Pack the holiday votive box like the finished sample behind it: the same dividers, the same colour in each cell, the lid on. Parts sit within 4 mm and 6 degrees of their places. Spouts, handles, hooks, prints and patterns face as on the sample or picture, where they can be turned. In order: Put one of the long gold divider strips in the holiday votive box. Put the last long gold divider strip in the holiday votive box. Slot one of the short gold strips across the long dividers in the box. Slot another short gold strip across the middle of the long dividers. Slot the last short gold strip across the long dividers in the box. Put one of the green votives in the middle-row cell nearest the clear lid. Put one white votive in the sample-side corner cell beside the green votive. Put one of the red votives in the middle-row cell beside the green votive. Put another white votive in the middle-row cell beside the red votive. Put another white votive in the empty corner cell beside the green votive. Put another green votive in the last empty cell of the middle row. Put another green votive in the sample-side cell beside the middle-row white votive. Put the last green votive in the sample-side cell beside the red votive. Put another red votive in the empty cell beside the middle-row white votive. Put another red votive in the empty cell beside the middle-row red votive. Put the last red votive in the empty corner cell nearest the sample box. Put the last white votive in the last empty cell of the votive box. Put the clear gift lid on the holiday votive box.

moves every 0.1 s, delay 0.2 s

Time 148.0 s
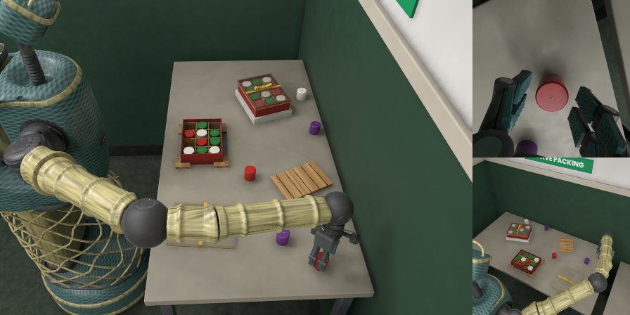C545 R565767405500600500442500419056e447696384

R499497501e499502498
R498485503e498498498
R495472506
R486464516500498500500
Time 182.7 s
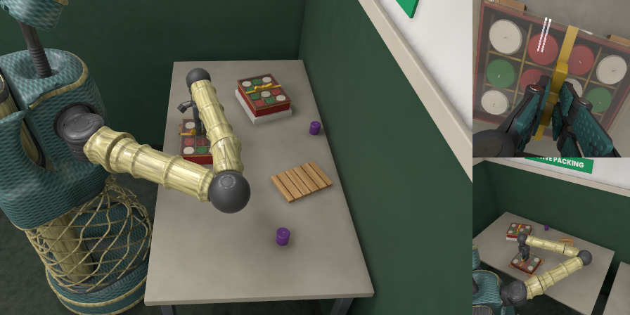C545 R468759539500600500495500600015e495714423

R500504500
R500505501500500501500
R500506500
R500500500500500500500
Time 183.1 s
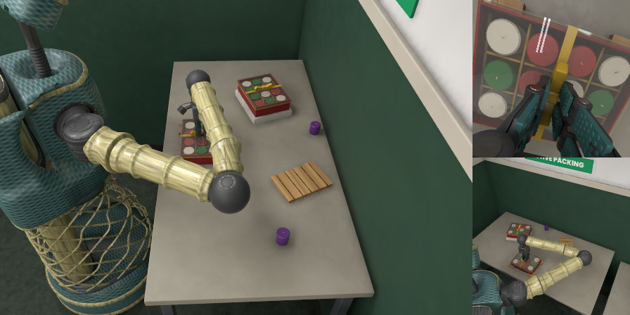C545 R467761539500600500495500600015e495715422

hold
hold
hold
R500500501
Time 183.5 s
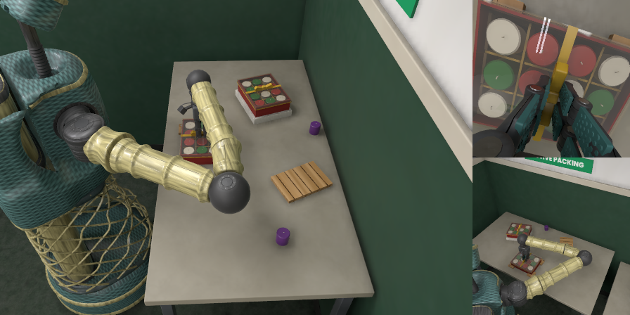C545 R467761539500600500495500600015e495714422

hold
R500500501500500500531
hold
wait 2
R499499500
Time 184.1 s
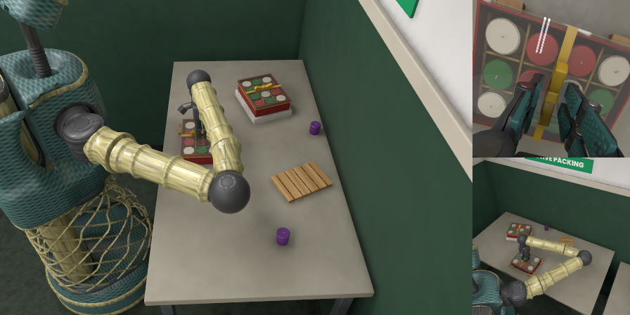C545 R468761539500600500495500600044e495714423

R499498500
R500494500500500500540
R500483500500500500540
R499472500500500500540
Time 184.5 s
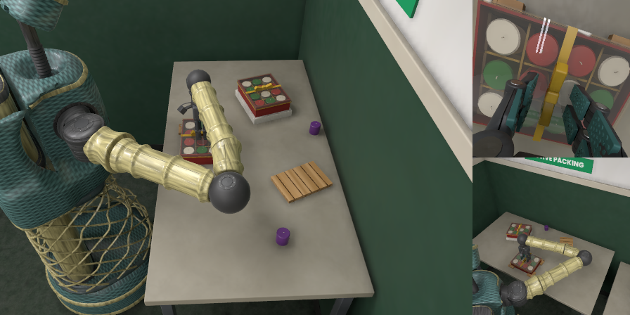C545 R467761539500600500495500600046e495714423

R499462501500500500528
R499456501e502485507
R499456501e503488507
R500460500
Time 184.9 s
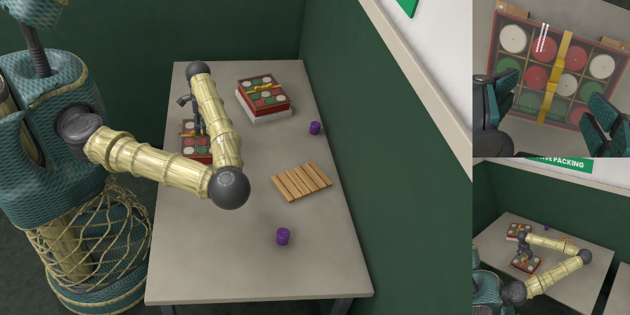C545 R468749539500600500495500600090e495710423

R500468500
R499478501
R499489501
hold
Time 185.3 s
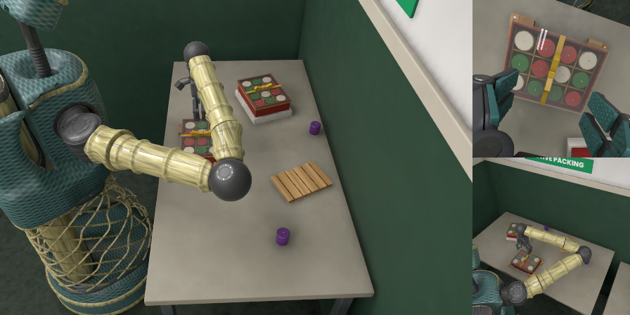C545 R468732539500600500495500600090e496704426

hold
hold
hold
hold
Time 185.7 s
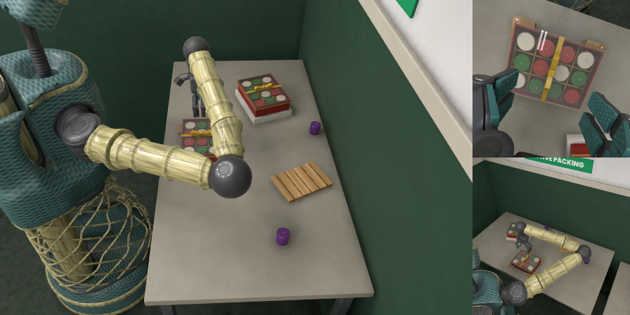C545 R467730539500600500495500600090e496702426

R500500500
hold
hold
hold
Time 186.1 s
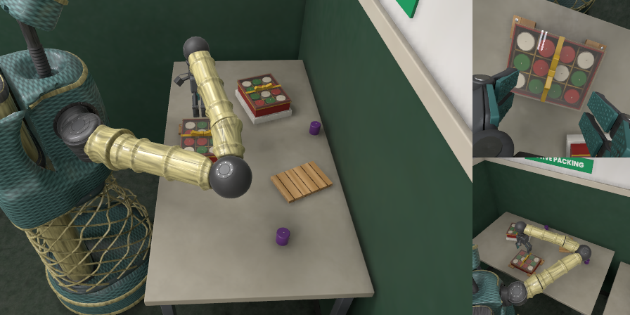C545 R467730539500600500495500600090e496703426

hold
hold
hold
hold
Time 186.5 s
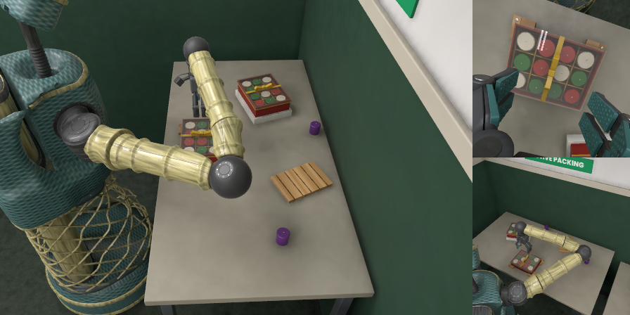C545 R468730539500600500495500600090e496703426

done
